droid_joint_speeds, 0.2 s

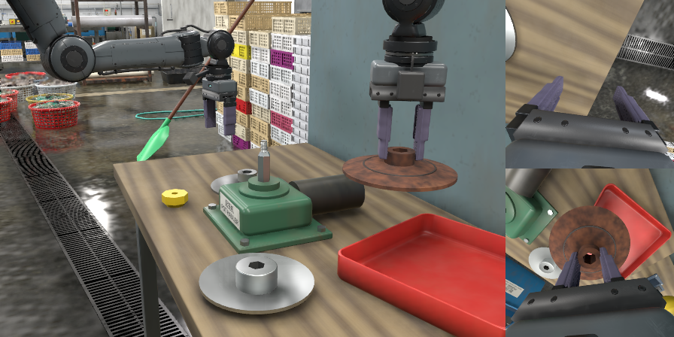R joints 94 60 -117 90 -66 2 -111, 476 -429 183, 0 0 -100, 77 -64 -1, 38. L joints 19 -1 3 78 -15 -97 12, 539 241 80, 0 0 -100, 0 100 0, 94. Torso joints 542. Camera -78 -931 380, 50 81 -30, 85 -52 0

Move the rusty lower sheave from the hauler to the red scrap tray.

[-0.25, -0.12, -0.08, -0.79, 0.27, 0.24, -0.59, 0.70, 0.00, 0.00, 0.00, 0.00, 0.00, 0.00, 0.00, 0.00, 0.000]
